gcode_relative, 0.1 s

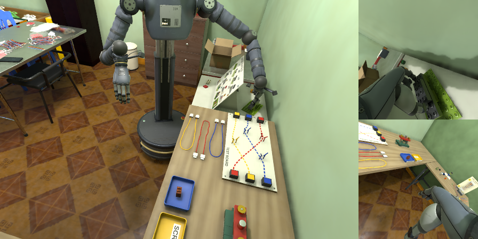R 497 -269 261, 0 0 -100, 100 0 0, 96, tips 15 -12 123, 21 106 124, 4 106 125, -13 107 122, -28 104 102. L 365 580 67, -11 -9 -99, 62 -78 1, 38, tips 15 -10 124, 14 -82 125, 6 -44 63, -10 -43 56, -22 -42 51. Base. Camera 1345 -195 845, -72 18 -67, 18 98 7

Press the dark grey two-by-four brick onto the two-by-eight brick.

T2 G91 G1 X0.2 Y0.0 Z-2.1 A0.0 B0.0 C0.0 S23.5
T2 M100 (thumb) -1.1 -1.4 -0.1
T2 M100 (index) -0.4 1.2 0.0
T2 M100 (middle) 0.0 -1.5 -0.7
